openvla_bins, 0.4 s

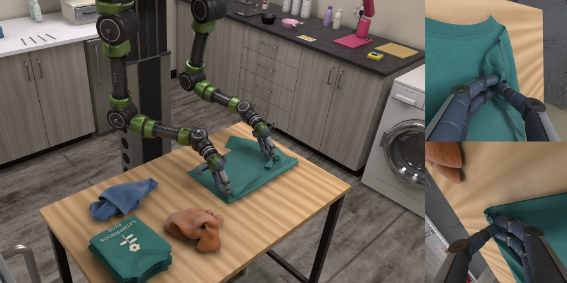R 57 189 1521, 40 91 1, -27 11 96, 0, tips 0 -4 145, 12 7 146, -12 4 146. L 256 61 1716, 39 92 2, 28 -10 -96, 0, tips 0 6 144, 12 -5 147, -12 -4 146. Base. Camera 1851, 5 -83 -56

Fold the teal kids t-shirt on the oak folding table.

128 128 128 128 128 128 0 128 128 128 128 128 128 128 128 128 125 130 133 127 129 127 0 128 128 128 128 128 128 128 128 128 128 128 128
